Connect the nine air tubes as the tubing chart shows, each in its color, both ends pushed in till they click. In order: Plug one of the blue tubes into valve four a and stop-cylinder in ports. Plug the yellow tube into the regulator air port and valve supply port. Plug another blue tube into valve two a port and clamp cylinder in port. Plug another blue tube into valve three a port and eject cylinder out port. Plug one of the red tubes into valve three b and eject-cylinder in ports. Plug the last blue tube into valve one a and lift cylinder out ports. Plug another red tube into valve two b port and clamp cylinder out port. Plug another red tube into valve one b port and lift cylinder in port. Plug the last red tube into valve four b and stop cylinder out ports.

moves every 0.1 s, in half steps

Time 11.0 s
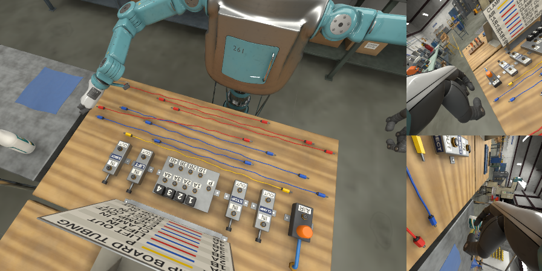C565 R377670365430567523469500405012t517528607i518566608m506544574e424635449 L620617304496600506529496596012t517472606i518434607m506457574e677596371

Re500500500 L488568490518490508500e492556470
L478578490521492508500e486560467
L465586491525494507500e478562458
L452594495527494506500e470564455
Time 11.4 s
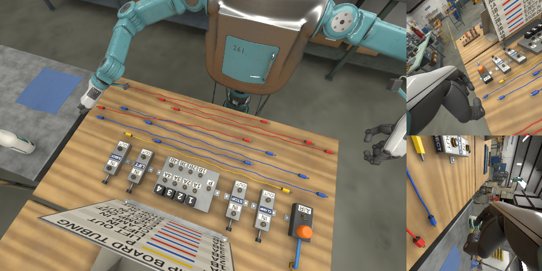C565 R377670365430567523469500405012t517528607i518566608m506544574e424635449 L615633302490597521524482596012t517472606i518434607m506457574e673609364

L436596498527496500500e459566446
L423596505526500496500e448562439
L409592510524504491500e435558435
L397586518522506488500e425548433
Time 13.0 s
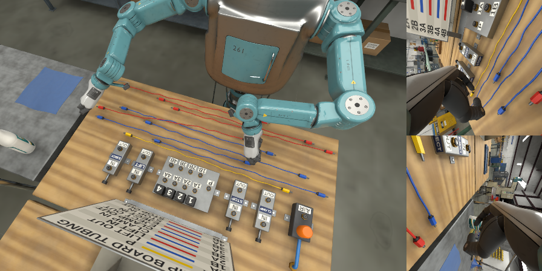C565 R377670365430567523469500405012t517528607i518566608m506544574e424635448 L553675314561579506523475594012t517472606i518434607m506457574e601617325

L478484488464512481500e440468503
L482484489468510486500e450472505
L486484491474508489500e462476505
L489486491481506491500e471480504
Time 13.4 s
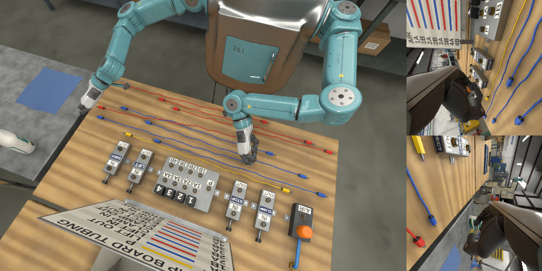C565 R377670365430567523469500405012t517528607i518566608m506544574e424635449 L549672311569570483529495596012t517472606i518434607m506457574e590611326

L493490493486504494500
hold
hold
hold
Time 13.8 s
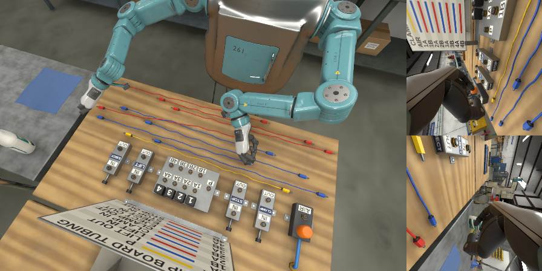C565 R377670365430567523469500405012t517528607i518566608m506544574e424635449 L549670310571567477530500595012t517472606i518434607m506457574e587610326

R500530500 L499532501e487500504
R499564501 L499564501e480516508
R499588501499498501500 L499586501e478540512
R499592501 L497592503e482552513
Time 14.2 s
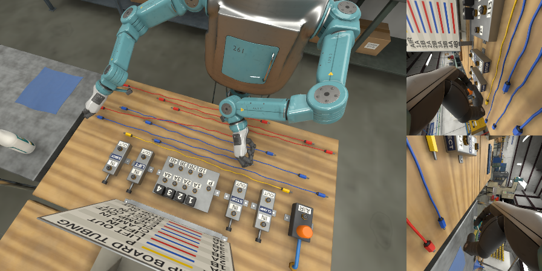C565 R376681365429567523469500405012t517528607i518566608m506544574e427640448 L548681310571567478530500595012t517472606i518434607m506457574e584614328

R501574501 L499574501
R500548500 L499548501e500538508
R500522500 L500522500
L500508500
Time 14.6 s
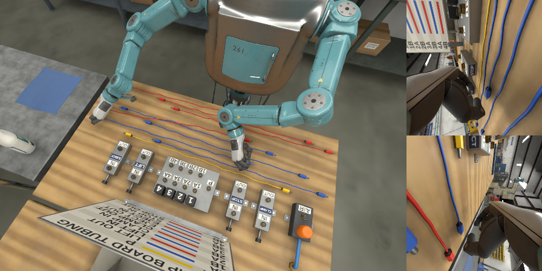C565 R376693365429567522470499405012t517528607i518566608m506544574e430645447 L548693310571567478530500595012t517472606i518434607m506457574e582622330

hold
hold
R500502500 L501514499
R500506500 L503530500
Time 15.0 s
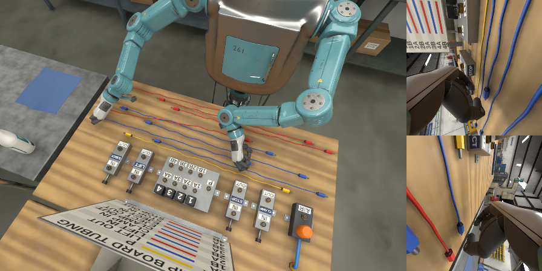C565 R376693365429567522470499405012t517528607i518566608m506544574e430645447 L548695310571567478530500595012t517472606i518434607m506457574e582623330

R500510500 L501536501
R500512500 L499530501
R500512500501500499500 L501518504
R500514500 L504506510
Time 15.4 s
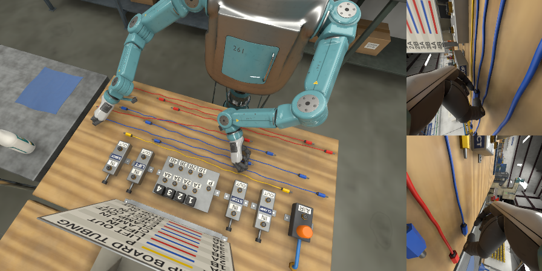C565 R376696365429567523470500405012t517528607i518566608m506544574e431646447 L548700311571567478530500595012t517472606i518434607m506457574e581627332

R500514500 L508502520
R500514500 L510500529
R500512500 L510500532
R500510500 L509500527
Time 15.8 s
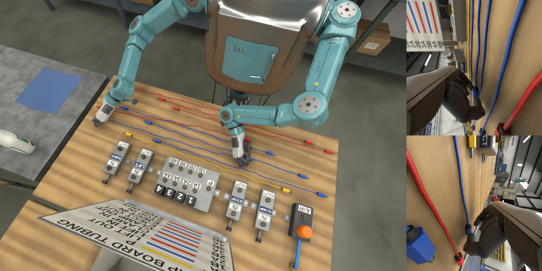C565 R376698365429567523470500405012t517528607i518566608m506544574e432648446 L550700317571567477530500595012t517472606i518434607m506457574e582628332

R500510500 L504500510
R500512500 L498500491
R500510500 L493500477
R500510500 L490500468
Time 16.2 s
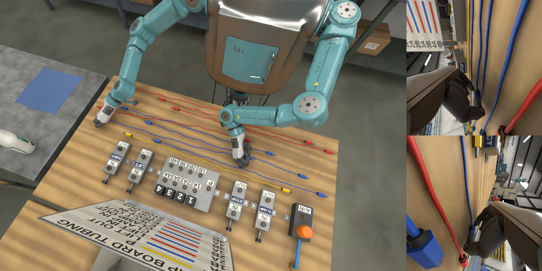C565 R376701365429567523470500405012t517528607i518566608m506544574e432649446 L550700314571567478530500595012t517472606i518434607m506457574e582628332

R500508500 L490502468
R500508500 L490506474e493494501
R500506500 L494510487
R500508500 L499510496
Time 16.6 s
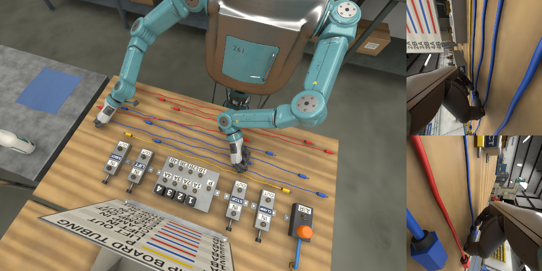C565 R376701365429567522470500405012t517528606i518566608m506544574e433650446 L548701310571567478530500595012t517472606i518434607m506457574e581627332

L500508500
Rt501500500
Li500500501
hold
Rt501503500i500497500 Lt501498501i500502501
Rt501505500i500495500 Lt501495500i500504500
R500504500 L501504501i500505500
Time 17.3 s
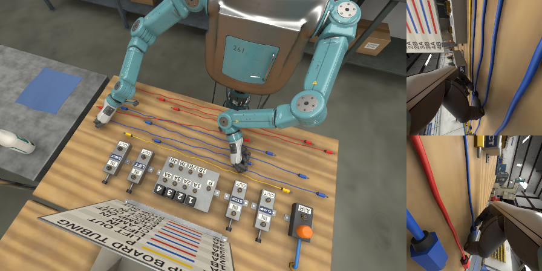C565 R376701365429567522470500405009t517530606i518565608m506543574e433650446 L548701310571567477530501595010t516471606i517435608m506457574e581628332

Ri501495500
Ri501495500 Li501505500
Rt501502500i501495500 Lt501498500i501505500
Rt500499500i500499500
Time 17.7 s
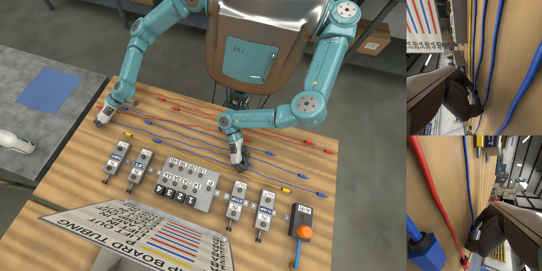C565 R376701365429567522470500405004t517533606i518560608m506543574e433650446 L548701310570567477530501595004t517467606i518439608m506457574e581628332

Rt500501498i500497498m500500499 Lt500500499i500502499
Rt501504497i501495496m500500497 Lt501497498i501505498m500500498
Rt501507497i501493496 Lt501493497i501508496m500500497
Rm500500497 Lt501492497i502509496m500500497
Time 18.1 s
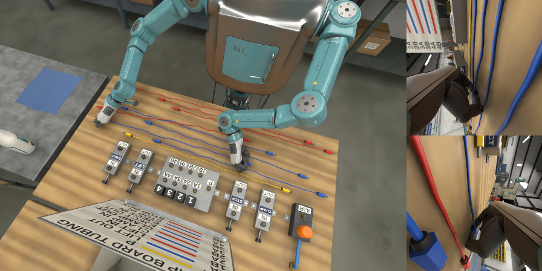C565 R376701365429567522470500405004t517533605i518560607m506543571e433650446 L548701310571567477530501595003t517467606i518440607m506457572e581628332

Rt501507497i501492497m500500497 Lm500500497
Rm500500497 Lm500500497
Rt501510496i502489495m500500497 Lt501490495i502511494m500500497
R501498501t502517491i503483490m500500497 L501500501t502483491i503518490m500500497
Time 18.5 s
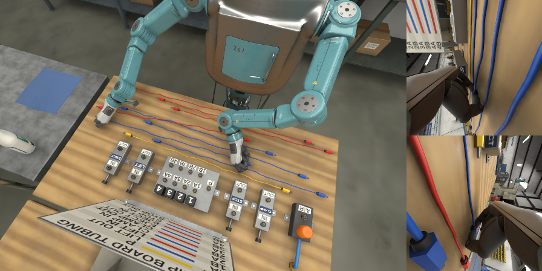C565 R376701365429567522470500405004t517533606i518560608m506544567e433650446 L548701310571567477530501595003t518466606i519440608m506456568e581628332

R501492501t503522486i505479485m500500497 L501492501t503478486i505522485m500500497
R500484500t503521487i504480486m500500497 L501484501t503477486i505523485m500500497
R500476500t502518489i502482489m500500497 L501478501t502480488i504520487m500500497
R500476500t501515492i502486492m500500497 L500478500t501483490i503516490m500500497
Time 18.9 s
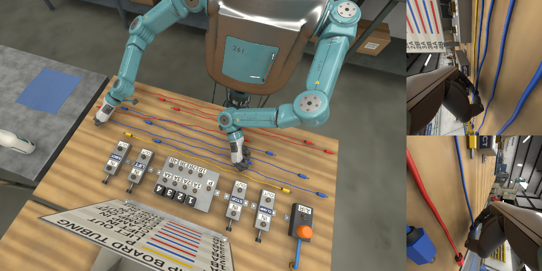C565 R376698365429567523470500405003t518533607i520559608m506544564e432648446 L548698310571567478530500595002t519466607i518441608m506456565e582626331

R499482501t500512494i501489495m500501498 L500480500t500487493i502512493m500500497
R500490500t501511494i499489494 L500488500t500489494m500499498
R500496500m500501500 Li502510494
hold
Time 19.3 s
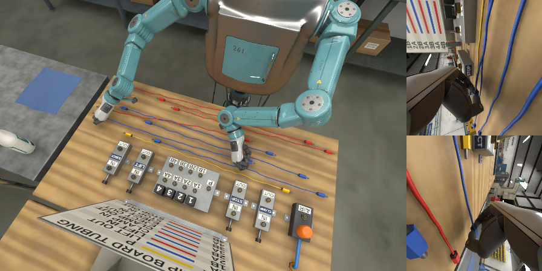C565 R376696365429567523470500405003t518533607i518558608m506545562e431647447 L548696310571567478530500595002t518466607i518442608m506456562e582624331

hold
hold
hold
L500516500
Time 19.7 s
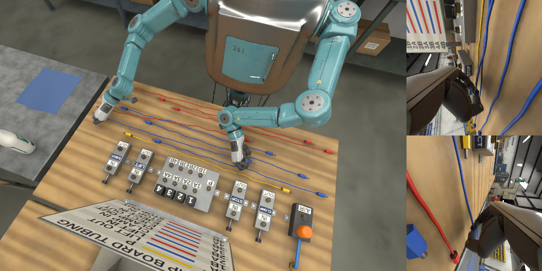C565 R376696365429567523470500405003t518533607i518558608m506545562e431647447 L548696310571567478530500595002t518466607i519442608m506455562e582624331

L500528500
L500530500
L500522500
L500516500
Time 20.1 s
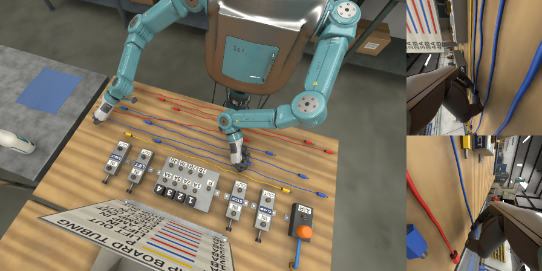C565 R376696365429567523470500405003t518533607i518558608m506545562e431647447 L548701310571567477530500595002t517466606i519442608m506455562e581628332

L500514500t501487493i501512493
Lt502485492i502514492m500499501
Lt504482490i504516490
Lt504480488i504518488
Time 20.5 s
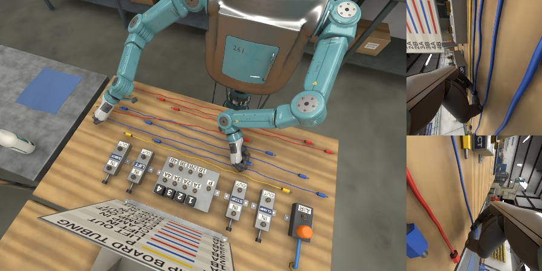C565 R376696365429567523470500405003t518533607i518558608m506545562e431647447 L548701310571567477530501595003t516466606i518442607m506455563e581628332

Lt504478486i504520487
R502496496499502499500 Lt505476484i505522485
R512470486490506492500 L501504501
R527438473482512484500 L501496501e497490497
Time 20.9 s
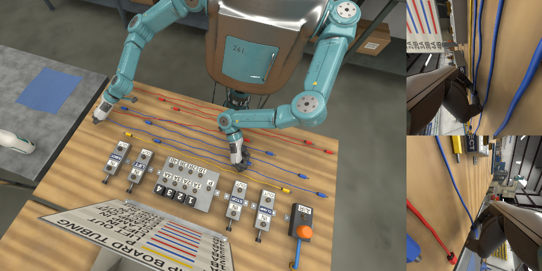C565 R378692363433571521467497406003t518533607i518558608m506545562e431647447 L548701310570567477530500595003t516466607i518442608m506455563e581628332

R537408464474516478500 L503486500t505475484i505522484
R546394458470520473500 L501472499501500501500t504476485i505521485
R555396453467522470500 L496450487501496516500t503480488i504518488m500500499
R562406446466522469500t501512493i502490495e502506449 L490430474500492533500t503484491i503515491m500500498
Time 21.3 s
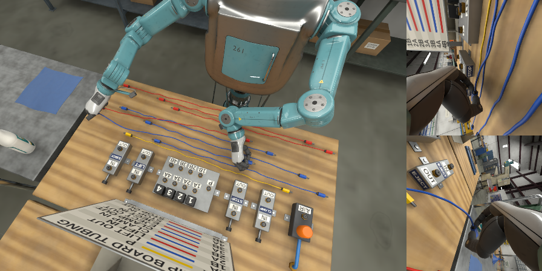C565 R390671354451586512452485414003t518533607i518558608m506545562e429646442 L547694308566573479529502596002t517466607i518442608m506455562e584624330

R570426437466522469500 L489418464499486544500t502487493i502512493
R578446429466522469500 L489414461501486548500
R587470423467522470500 L489414461500486551500m500500501e572450481
R590488421467520473500 L488416460502486552500
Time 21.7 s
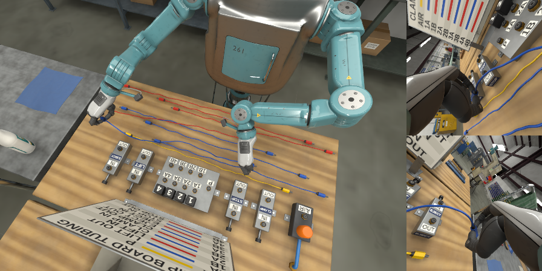C565 R407661338473596496435478428003t518533607i518558608m506545562e434651426 L544676301537591484516510598003t517466607i518442608m506455562e598613325

R592498419467520473500t501513493i502489494 L486422458500484551500
R592500419469520472500t502515491i503487492 L487432453500484551500
R593502418470520473500t502518489i503485491 L481450444499486552500
R593502418469520474500t502520487i504483489 L476466432499486552500t502486492i503513492e540504502
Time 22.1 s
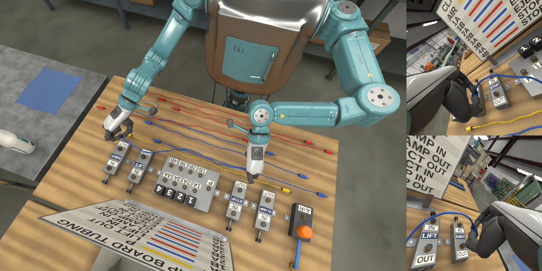C565 R428661320490597476420478444003t518534607i518558608m506545562e447658410 L539664290502599487501513599003t517466607i518442608m506455562e610609324

R592502419469520474500t502522485i504481487 L473482422500484551500t502484491i503515491e527512503
R592502419467518473500t503524483i505479485 L471494415499484552500t503481489i504517489e517524504
R592504419469518472500e565506452 L470504414499486552500t503479487i504519487e510532505
R593506421469520472500e540492458 L470510416499486552500t504477486i505521485e503538506
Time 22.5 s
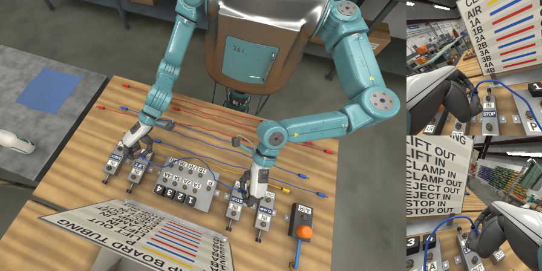C565 R448662302504589455410484460003t518534607i518558608m506545562e462661398 L531662272467593486485510598002t517466607i519442608m506455562e614613325

R589520425466522471500e518486470 L474528429499486552500t504475483i505523483e501550507
R578540432465522470500e508488482 L478550447499486552500e504562513
R555574453467520470500e503504503 L487574465499486550500e503574519
R529598476471518475500e512524522 L492586480499486544500e500578524
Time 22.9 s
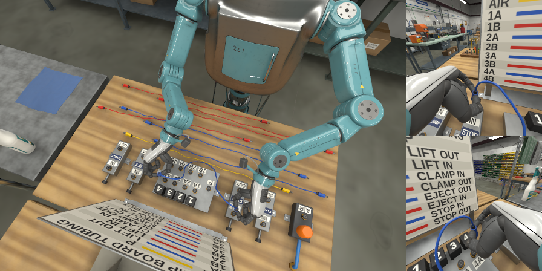C565 R463672288512574434403496477003t518534607i518558608m506545562e465659394 L526672261437576481473502596002t517466607i519442609m506455562e614625327

R512590492482510484500 L495578494499492528500e498562521
R504560499490504492500 L496554501
R499528501t502521485i504481487 L499526501t503477485i504522484
R499510501t502518488i504484490 L500510500t503480488i504518487m500500499
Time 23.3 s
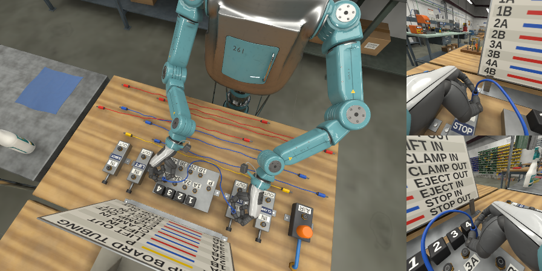C565 R464683288514569429402500481003t518534607i518558608m506545562e468663397 L525681261431570479471500596002t517466607i519442609m506455562e613634330

Rt501514491i502487493m500501498 Lt502484491i503515490m500500498
R500500500t501511493i502490495m500501499 Lt502488493i502512492m500500499
hold
Ri500490494m500500501 L501500501501500501500m500500501
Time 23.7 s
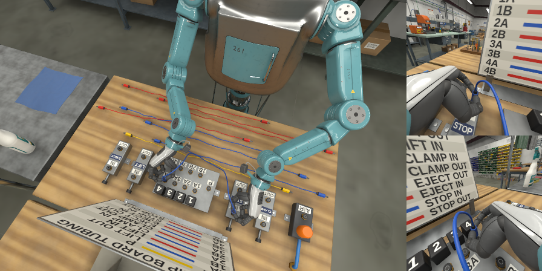C565 R464683288514569429402500481003t518534607i519558608m506546561e468663397 L525682261432570479471500596003t517466607i518442609m506455561e613634330

hold
L500500500
hold
hold
R497502503497500500500 L503502497499500501500
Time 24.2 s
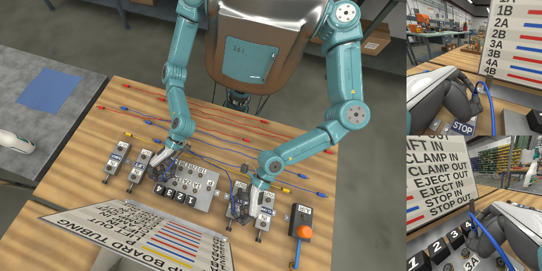C565 R464683288514569429402500481003t518534607i519558608m506546562e468663397 L525682261431569479471499596003t517466607i518442608m506455562e613634330

R494504505492500500500 L506504495497500503500
R493506507492500500500 L509506492
R494506505492500500500 L507504493500500503500
R496504501
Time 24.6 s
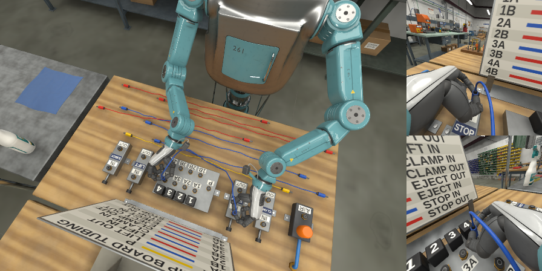C565 R462684289514565425402499481003t518534607i519558608m506546562e467665400 L527683260430568479471500596003t517466607i518442608m506455562e614635331

R499502501 L503502500499500501500
hold
L500500500
hold
hold
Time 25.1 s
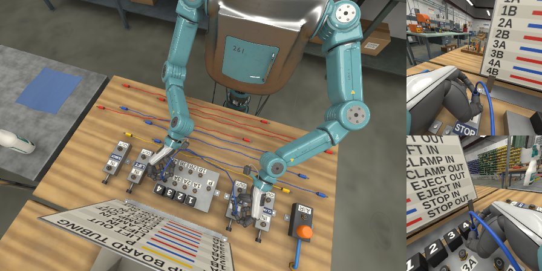C565 R462684289514565425402499481003t518534607i519558608m506546562e467665401 L527683260429567478471500596003t517466607i518442608m506455562e614635331

R500504500 L499500499493500498500
R500508500 L500502497485500498500
R501510499 L501504499487500498500
R503512500 L500504500
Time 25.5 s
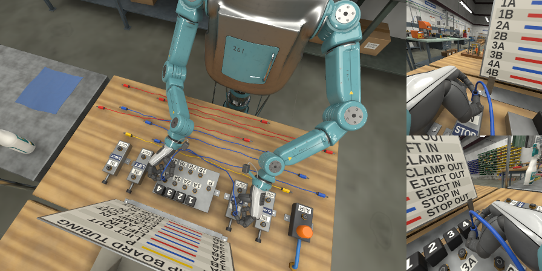C565 R462685289514565425402499481003t518534607i519558608m506546562e467665401 L527683259430567474471508595003t517466607i518442608m506455562e614638332

R501512501 L500508500
R499512501 L500512500
R499514501503500500500t502514492i502488493 L500514500
R500516500t501516490i502486491 L500520500501498499500t501485492i503514491m500500501
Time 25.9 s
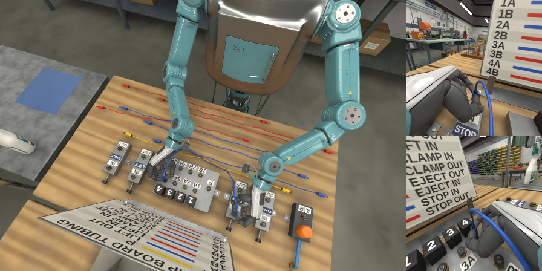C565 R462687289514565425402499481003t519534606i519558608m506546562e468665401 L527684259430566473471508595003t518466607i519442608m506455562e614639332

R500518500t501518489i503484490 L500522500t501483491i503516489
R500520500t501520488i503481488 L501522501501500499500t501480489i504518487
R499520501t502522486i502480486 L501520501t501478488i504520486
R500518500t502523485i504479485 L501522501503500497500t502476486i505522484
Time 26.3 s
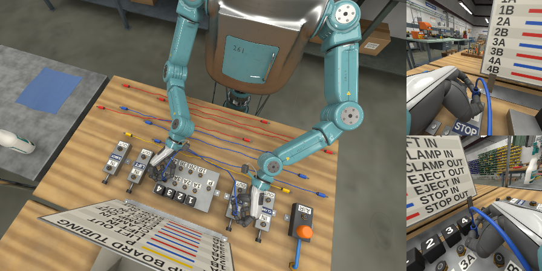C565 R462688289514565425402498481003t519534606i519558608m506546562e468665401 L527686259430566473471508595003t518466606i519442608m506455563e613640333

R500516500504502499500 Lt502475485i505523483
hold
hold
R501516501501500499500
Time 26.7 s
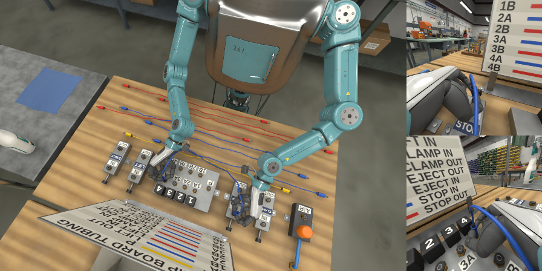C565 R462688289513565425402499481003t520535606i518559608m506546562e468665401 L528688259431568473471508595001t519465606i518443608m506455563e613640333

L497508500
hold
hold
L497500500
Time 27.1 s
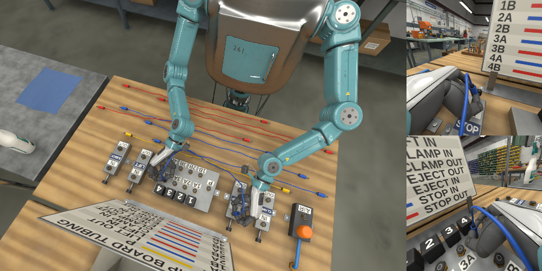C565 R462688289513565425402499481003t520535606i518559608m506546562e468666401 L528688259431567473471507595001t519465606i518443608m506455563e613640333

L497492500
L499486499
L501484499t501480488i505520485m500500499e506486495
L501490499t500484491i504517488m500500498
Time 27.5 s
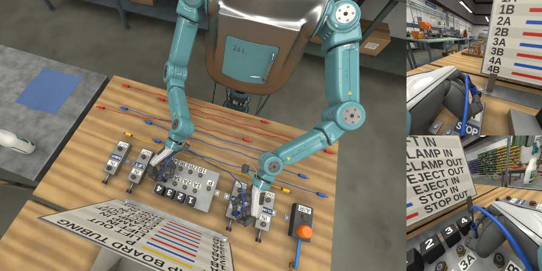C565 R462688289513565425402499481003t520535606i518559608m506546562e468665401 L528685259431568474471507595001t518465607i518443608m506454562e614639332

Lt499488494i503513492
Lt499489494
Rt500522485i505478484 Lt500489495i503512492m500500501
hold
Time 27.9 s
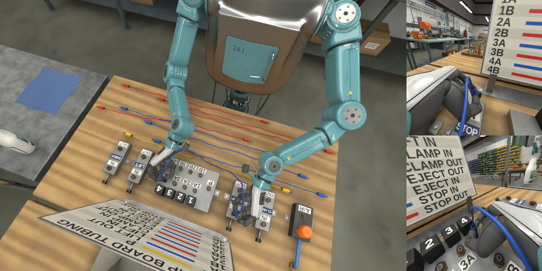C565 R462688289513565425402499481003t520534606i518558608m506546562e468665401 L528685259431568474471507595002t516465607i518443608m506455561e614638332

hold
hold
L499502496
hold
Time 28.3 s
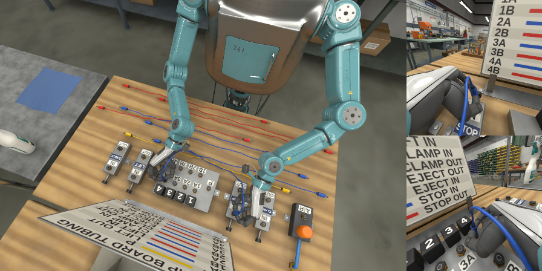C565 R462688289513565425402499481003t520535606i519558608m506546562e468665401 L528685259431568474471507595002t516465607i518443608m506454562e614638332

hold
hold
L497502500500500492500
L497502500499500482500
L496502498500500473500
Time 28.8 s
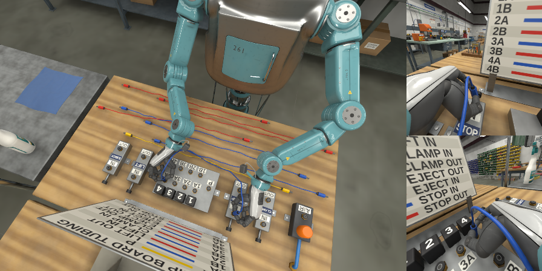C565 R462688289513565425402499481003t520535606i519558608m506546562e468665401 L527685259435572474471509595002t516465607i518443608m506454562e612637331

L497504497501500469500
L496504498501500472500
L497502500501500477500
hold
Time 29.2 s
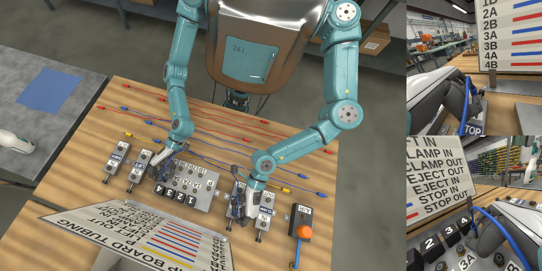C565 R462688289513565425402499481003t520535606i519558608m506546562e468665401 L527686259451583474474514595002t516465607i518443608m506454562e607633330

L500502497500500494500
hold
L499500499500500500500
hold
L499506499
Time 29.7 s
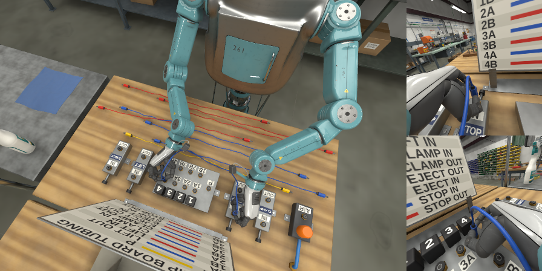C565 R462688289513565425402499481003t520535606i519558608m506546562e468665401 L527686259452584474474515595002t516465607i518443608m506454562e606633329

L499510499500500503500
L499512499
L501512499
L499510499e496498498
